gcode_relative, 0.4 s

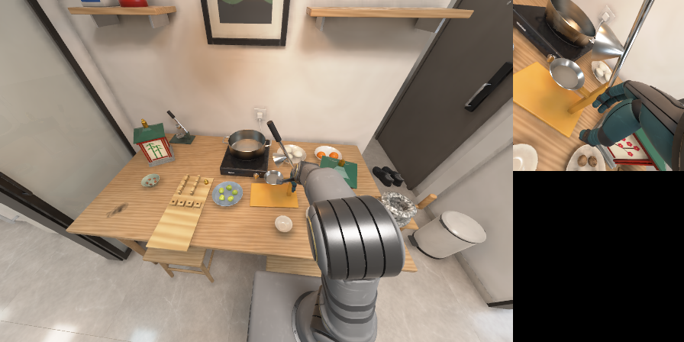R 491 59 231, 0 -1 -100, 100 -4 0, 40, tips 13 13 104, 20 65 105, 5 66 106. Base. Head 6 46. Camera 20 167 788, 69 7 -72, 10 -100 0

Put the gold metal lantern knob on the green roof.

G91 G1 X-10.4 Y25.5 Z-16.9 A-0.1 B-0.1 C1.5 S40.3
